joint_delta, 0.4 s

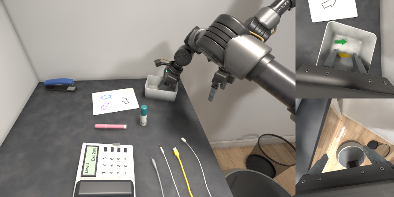R joints 130 -10 -131 103 -35 29 -157, 457 13 61, 0 0 -100, 0 -100 0, 110. L joints 108 1 -128 71 -67 7 15, 680 150 26, 33 24 -91, 59 -81 0, 48. Torso joints 565. Camera 287 687 545, 49 -57 -66, -73 -68 4

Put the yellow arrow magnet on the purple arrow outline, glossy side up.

L493500499498504495501500
